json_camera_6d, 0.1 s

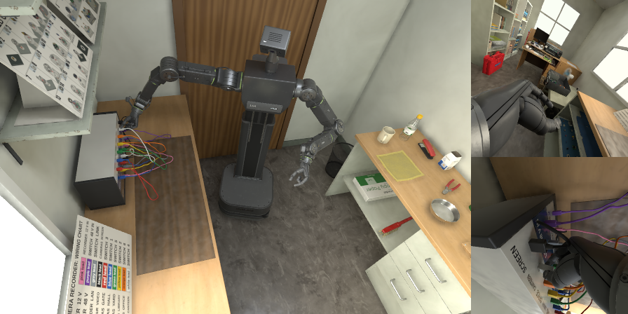R -634 -161 1506, -56 60 -57, -3 68 74, 0, tips 9 33 102, 13 51 106, 6 38 53, -8 36 47, -19 35 43. L 289 124 1346, -82 57 -8, -55 -73 41, 13, tips 13 -21 104, 13 -57 105, 5 -36 63, -8 -34 55, -18 -33 50. Base. Camera 1282, 8 -65 -76
{"right": {"position": [-0.634, -0.161, 1.506], "rotation": [-0.831, -0.426, 0.359, -0.028, 0.675, 0.737], "gripper": 0.000, "thumb": [0.009, 0.033, 0.102], "index": [0.013, 0.051, 0.106], "middle": [0.006, 0.038, 0.053], "ring": [-0.008, 0.036, 0.047], "little": [-0.019, 0.035, 0.043]}, "left": {"position": [0.289, 0.124, 1.346], "rotation": [-0.179, -0.381, -0.907, -0.548, -0.727, 0.414], "gripper": 0.013, "thumb": [0.013, -0.021, 0.104], "index": [0.013, -0.057, 0.105], "middle": [0.005, -0.036, 0.063], "ring": [-0.008, -0.034, 0.055], "little": [-0.018, -0.033, 0.050]}, "base": [0.000, 0.000, 0.000]}

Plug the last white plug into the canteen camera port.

{"right": {"position": [-0.642, -0.159, 1.500], "rotation": [-0.830, -0.430, 0.356, -0.037, 0.679, 0.733], "gripper": 0.000, "thumb": [0.018, 0.060, 0.088], "index": [0.021, 0.015, 0.085], "middle": [0.006, 0.038, 0.053], "ring": [-0.009, 0.036, 0.047], "little": [-0.018, 0.035, 0.043]}, "left": {"position": [0.288, 0.124, 1.345], "rotation": [-0.180, -0.380, -0.907, -0.548, -0.727, 0.413], "gripper": 0.013, "thumb": [0.013, -0.021, 0.104], "index": [0.013, -0.057, 0.105], "middle": [0.005, -0.037, 0.062], "ring": [-0.008, -0.034, 0.055], "little": [-0.018, -0.033, 0.049]}, "base": [0.000, 0.000, 0.000]}
